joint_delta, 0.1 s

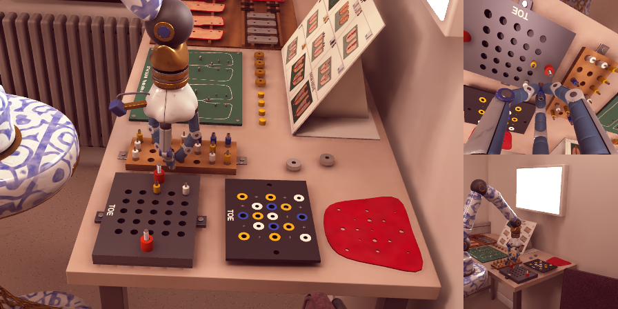R joints 4 15 -2 123 2 42 -89, 423 -34 89, 0 1 -100, 13 99 1, 7, tips 0 -11 146, 10 6 147, -10 6 147. Torso joints 531. Base. Camera 513 -882 702, 1 81 -58, 100 1 4

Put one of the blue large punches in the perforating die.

R542490478529500482466493t500508496i488494494m511494494 B500500500
